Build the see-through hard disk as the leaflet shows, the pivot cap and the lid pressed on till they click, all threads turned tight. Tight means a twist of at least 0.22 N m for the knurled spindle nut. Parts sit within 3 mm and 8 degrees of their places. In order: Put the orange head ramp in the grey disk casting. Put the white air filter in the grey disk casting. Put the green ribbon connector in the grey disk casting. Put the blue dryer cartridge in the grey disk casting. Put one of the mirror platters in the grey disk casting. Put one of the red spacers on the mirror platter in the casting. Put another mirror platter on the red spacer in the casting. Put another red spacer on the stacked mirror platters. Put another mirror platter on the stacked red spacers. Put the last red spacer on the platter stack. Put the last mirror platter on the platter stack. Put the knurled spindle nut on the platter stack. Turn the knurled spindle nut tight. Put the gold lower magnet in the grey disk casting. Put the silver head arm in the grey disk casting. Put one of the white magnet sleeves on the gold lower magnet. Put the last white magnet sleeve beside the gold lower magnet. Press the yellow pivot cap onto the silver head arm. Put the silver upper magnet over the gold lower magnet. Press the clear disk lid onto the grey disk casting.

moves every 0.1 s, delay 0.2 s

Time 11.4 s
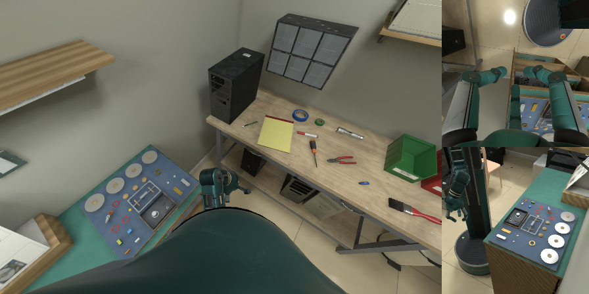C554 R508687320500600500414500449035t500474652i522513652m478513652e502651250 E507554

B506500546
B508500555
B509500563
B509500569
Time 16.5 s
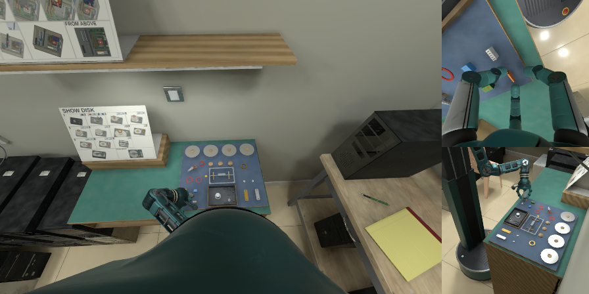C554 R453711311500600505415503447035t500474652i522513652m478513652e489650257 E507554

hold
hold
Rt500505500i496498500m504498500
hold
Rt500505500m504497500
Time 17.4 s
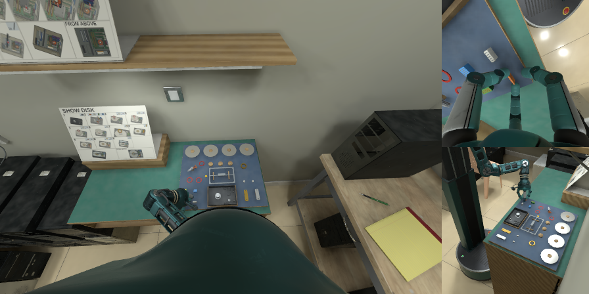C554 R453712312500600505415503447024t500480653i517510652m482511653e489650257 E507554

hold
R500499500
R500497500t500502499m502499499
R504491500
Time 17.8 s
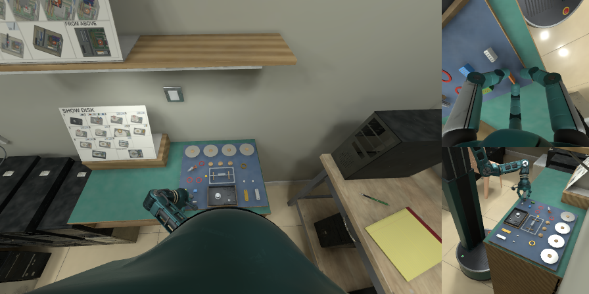C554 R453712311500600505415503447023t500479653i516509651m483510653e489650257 E507554

R510484500499500500500
R522482500497500500500
R536484500494500500500
R547488501492500500500
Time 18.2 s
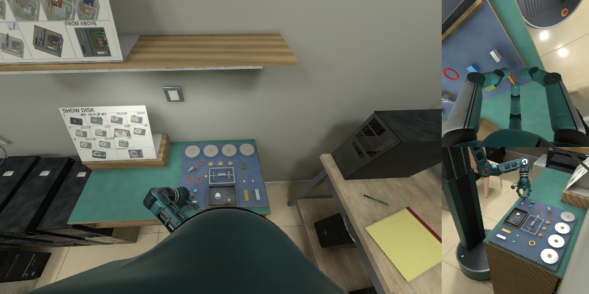C554 R457706312500600503416502447023t500480652i516509651m482510653e492650256 E507554

R553494501492499499500
R554498501492499499500
R553500501492500499500
R551500501493500499500
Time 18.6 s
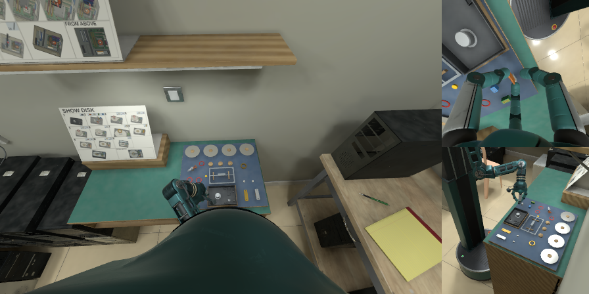C554 R478703311500600491416495446023t500480652i516509651m482510653e499651252 E507554

R548501500493499499500
R543501501494499499500
R535501501495500499500
R527500501496500498500
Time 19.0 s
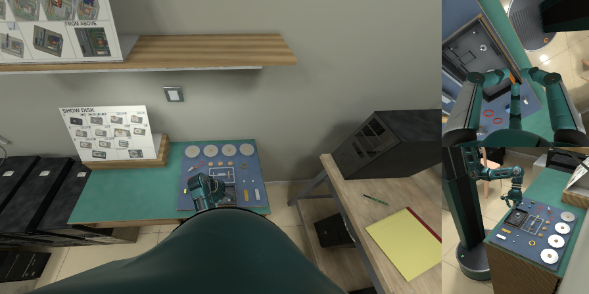C554 R499703312500598481416489446023t500480652i516509651m482510653e501651250 E507554

R518500501497500498500
R511500501
R506500500
hold
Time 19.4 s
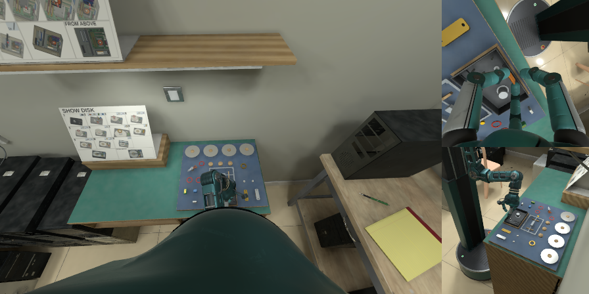C554 R508703312501597476416488447023t500480652i516509651m482510653e502651251 E507554

hold
hold
hold
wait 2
R501500501499499501500
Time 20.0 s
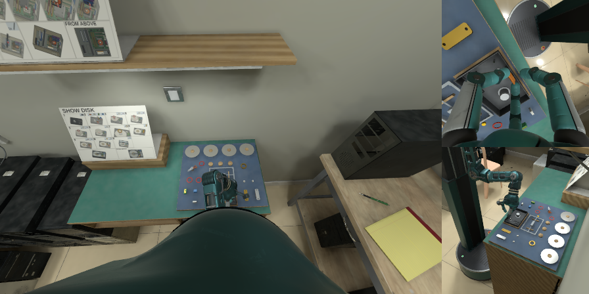C554 R508703312501597476416488447023t500480652i516509651m482510653e502651251 E507554

R501501501499498501500
R501503501499498500500
R500506501499498500500
R500508501
R500509500
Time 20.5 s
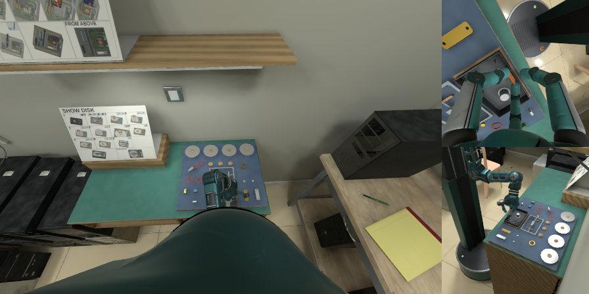C554 R509704312501597475417487445023t500480652i516509651m482510653e502651252 E507554

R500509499
R500507500
R500504500
hold
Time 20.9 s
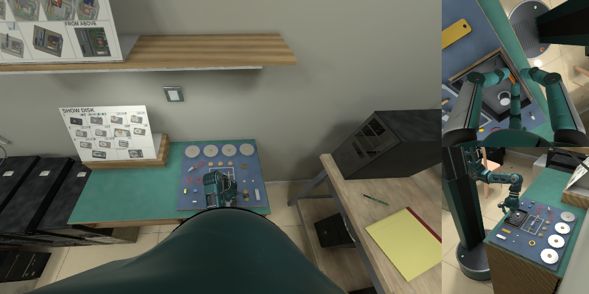C554 R509708312501597475418487445023t500480652i516509651m482510653e502651251 E507554

hold
R500500500
R500501500501500500500
R501502500
R500502500
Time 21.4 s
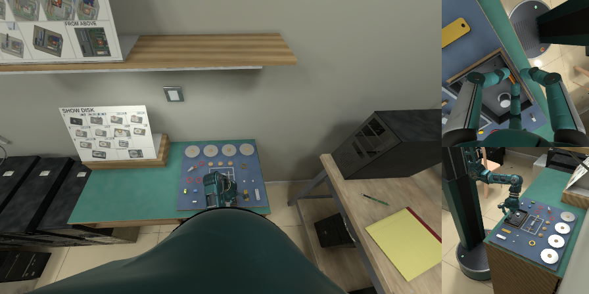C554 R508708312501597475418487445023t500480652i516509651m482510653e502651251 E507554

R500502500
R500502500
R500502500
hold
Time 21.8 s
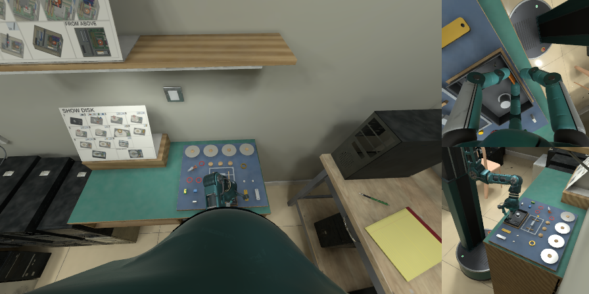C554 R509709312501597475418487445023t500480652i516509651m482510653e502651251 E507554

hold
hold
Rm501499499
Rt500499500m501500500
Ri501501500m499500500
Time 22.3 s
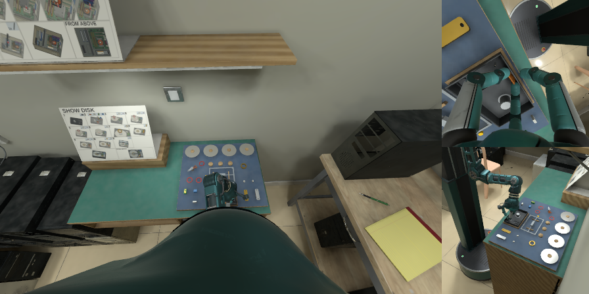C554 R509710312501597475418487445023t500480652i516509651m482510653e502651251 E507554

Rt500498500i502501500m498501500
Rt500498500i502501500m498501500
hold
R500499500i502501501
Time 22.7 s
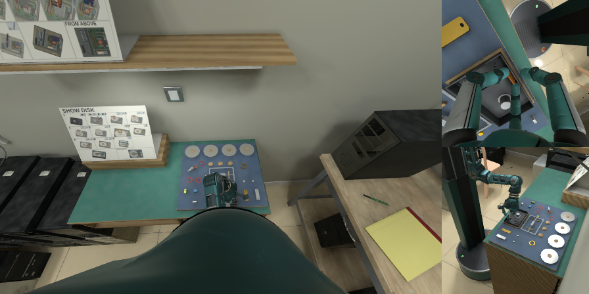C554 R509710312501597475418487445026t500478653i517510651m481511653e502651251 E507554

R500496500i502501501
R500492500i502501501
R500487499
R500486499504500501500i501501500
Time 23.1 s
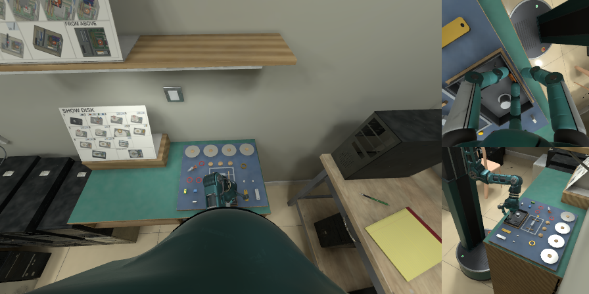C554 R509708312501597475418487445029t500477653i519511652m480512653e502651251 E507554

R500488499508500501500
R500493499511501500500
R500497498512501500500
R500500498511501501500
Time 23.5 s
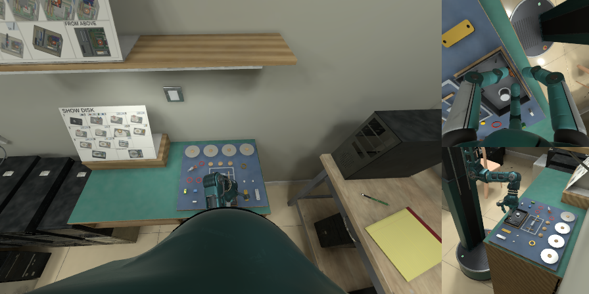C554 R509703312501599483418491444030t500477653i520511652m480512653e503652245 E507554

R501500499509500501500
R501500500506500500500
hold
R500501500502500500500
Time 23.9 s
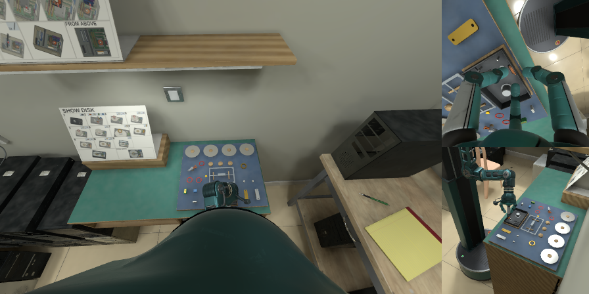C554 R509703312500600498417498444030t500477653i520512652m480512653e504651238 E507554

R500500500501500500500
hold
hold
hold
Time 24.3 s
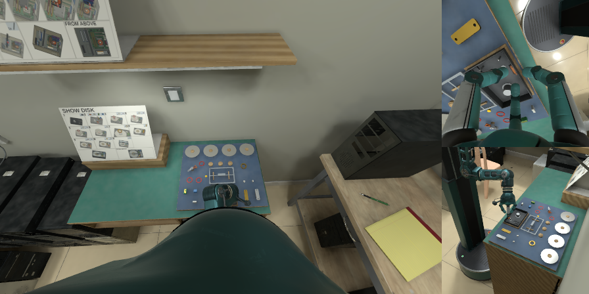C554 R509703312500600500417500444030t500477653i520512652m480512653e504651237 E507554

Rt500497501i503502501m497502501
Rt500482505i515509505m485509504
Rt500463505i534520505m466520504
Rt500451500i545526500m455526500
Rt500459496i539522496m461522496
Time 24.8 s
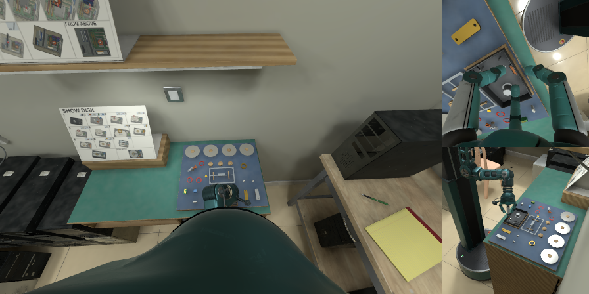C554 R509703312500600500417500444064t500459657i534520657m466520657e504651237 E507554

Rt500474495
Rt500487496i510506496
hold
hold
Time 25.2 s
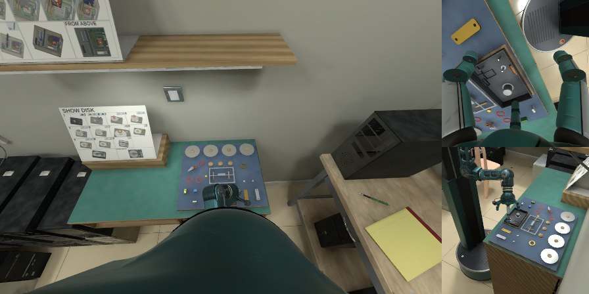C554 R509703312500600500417500444148t500417653i572541653m428541653e504651237 E507554

R499500500t500502500
R498500500t500514500i495497500m505497499
R495500500i490494500m510494499
R487500500t500511500i489494500
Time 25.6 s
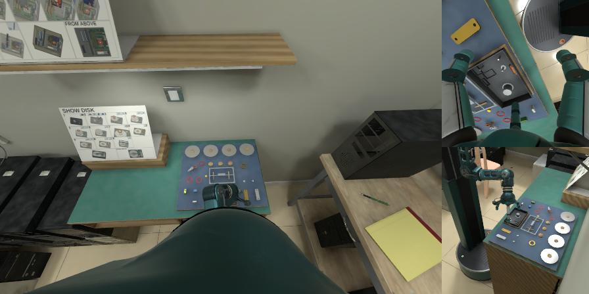C554 R508703312500600500417500444148t500419653i572541652m429541653e504651237 E507554

R479500500t500506500i490494500m509495500
R474500501t500505500i490494500m510494500
R471500501500501500500t500505500i490494500m511494500
R469500500t500505500i490494500m510494500
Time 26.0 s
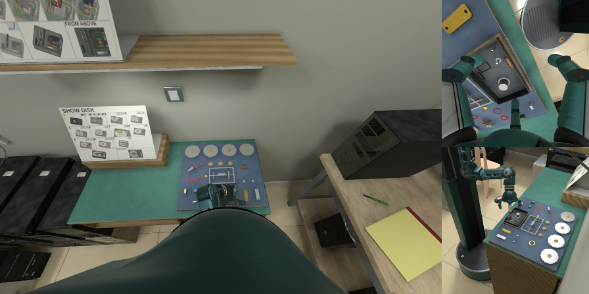C554 R501703312500600500417500444119t500432653i558534653m441534653e505651239 E507554

R470500500t500506500i490494500m510494500
R470500501t500507500i490494500m511494500
R470500501t500508500i490494500m510494500
R470500500t500509500i490494496m510494496
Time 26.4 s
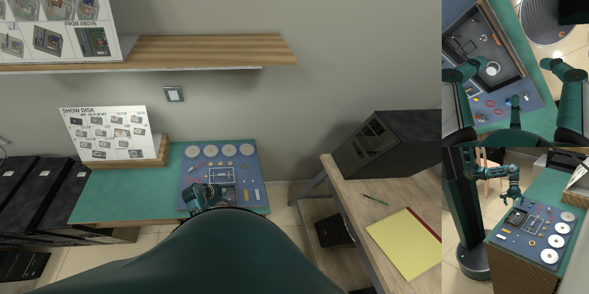C554 R488703312501600500417501445095t500439652i546527653m454527652e503651244 E507554

R470500500t500509500i490494491m510494491
R472500500t500509500i490494487m510494487
R475501501500501501500t500510498i490494488m511494488
R479504501t500512492i490494492m510494492
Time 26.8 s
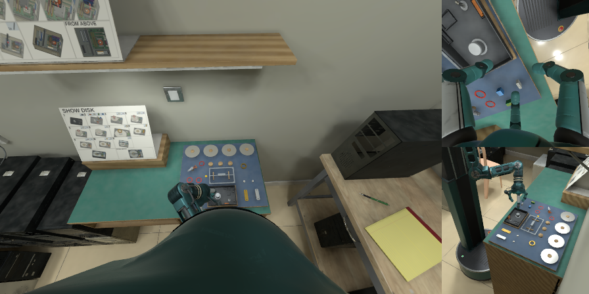C554 R475703312501600500417501445067t500450652i532519644m467519644e500651250 E507554

R483506500t500512488i492495496m508495496
R488507500t500512487i498499499m502499499
R492506500t500511491i497498500m503498500
R496504500t500508496
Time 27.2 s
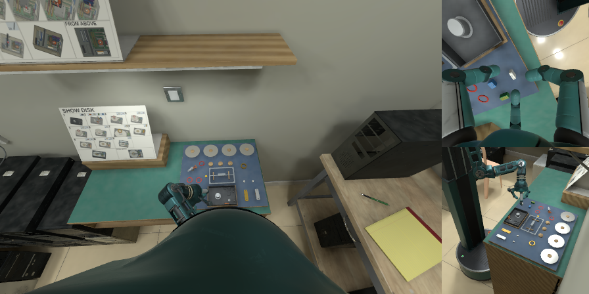C554 R468705312500600500416500445042t500465641i523513636m477513636e496651253 E507554

R498502500t500506499i498499500m502499500
Rt500495503i498499499m502499499
Rt500494501i500500499m500500499
Rt500501499i500500499m499500500
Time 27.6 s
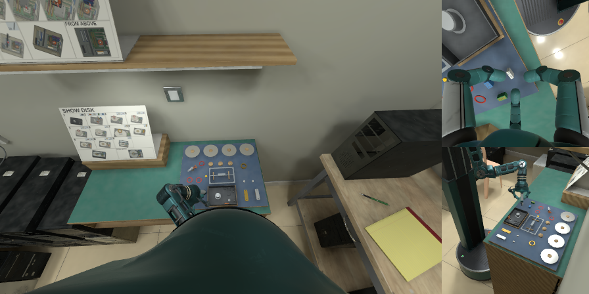C554 R466706312500600500416500445034t500473638i521512637m479512636e496651253 E507554

Rt500507498i500500501
Ri500500501m500500501
Rt500503499
hold
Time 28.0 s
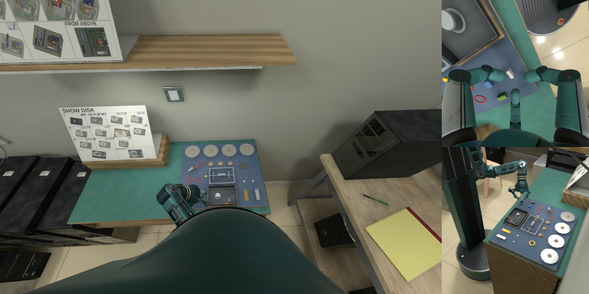C554 R466706312500600500416500445033t500475637i521512637m478512636e496651253 E507554

hold
R500502500
R501504500500501500500
R501509500
R501512500500501500500
R500512500
